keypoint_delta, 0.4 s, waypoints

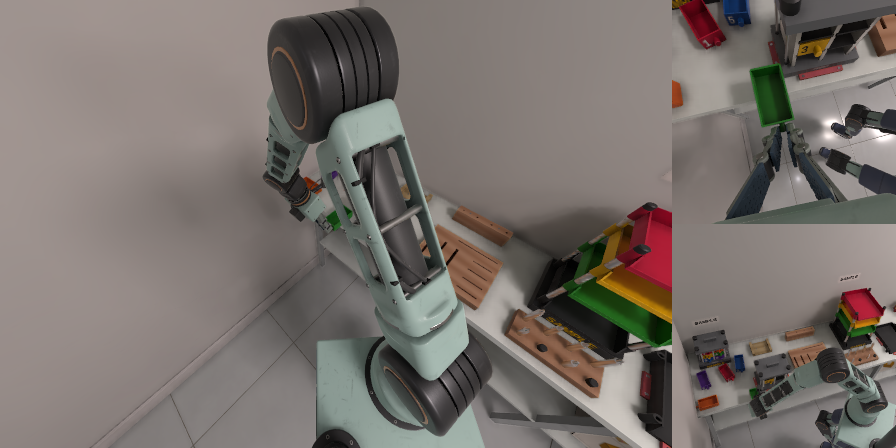R -37 600 474, 33 93 17, 71 -13 -69, 11. Base. Camera 647, 0 78 63, 100 0 0

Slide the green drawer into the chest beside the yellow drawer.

R564492406509498490493500506 B500500500
